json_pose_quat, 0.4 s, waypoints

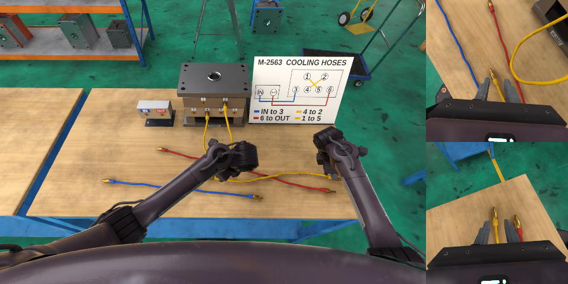R 445 -467 882, -15 -49 -86, -96 29 0, 32. L 442 -17 915, 27 34 -90, 79 -61 0, 32. Base. Head 0 56. Camera 126 1 1568, 56 0 -83, 0 -100 0
{"right": {"position": [0.445, -0.467, 0.882], "rotation": [0.217, 0.572, -0.775, 0.158], "gripper": 0.032}, "left": {"position": [0.442, -0.017, 0.915], "rotation": [0.096, -0.875, -0.430, -0.199], "gripper": 0.032}, "base": [0.000, 0.000, 0.000], "head": [0.002, 0.979]}

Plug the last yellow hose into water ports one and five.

{"right": {"position": [0.444, -0.470, 0.881], "rotation": [0.216, 0.572, -0.775, 0.158]}, "left": {"position": [0.437, -0.023, 0.880], "rotation": [0.138, -0.761, -0.611, -0.169]}}
